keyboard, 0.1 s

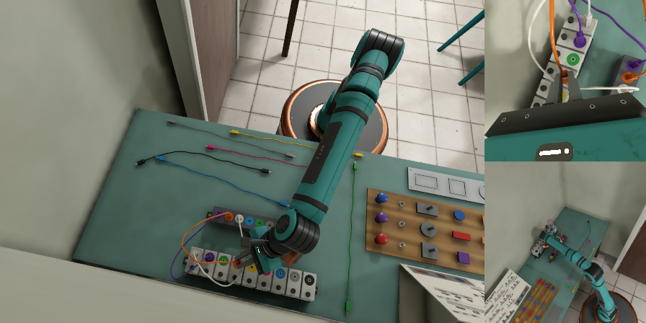R 12 868 93, -57 79 -21, -34 0 94, 12. Camera 1002, 2 91 42, 100 -2 0

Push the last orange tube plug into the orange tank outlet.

> f3 w1 x12
